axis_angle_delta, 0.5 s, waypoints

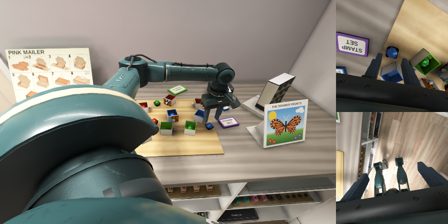R 403 -106 351, 0 0 -100, 0 -100 0, 110. L 493 357 72, 0 0 -100, -95 31 0, 43. Base. Head 57 40. Camera 76 71 504, 42 64 -65, 84 -55 0

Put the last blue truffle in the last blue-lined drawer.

right position: 0.0 0.0 0.0
left position: 0.0 -0.2 -3.8; rotation: -0.11 -0.07 0.99 0.8; gripper: 4.2
base: 0.0 0.0 0.0
head: -0.1 0.0
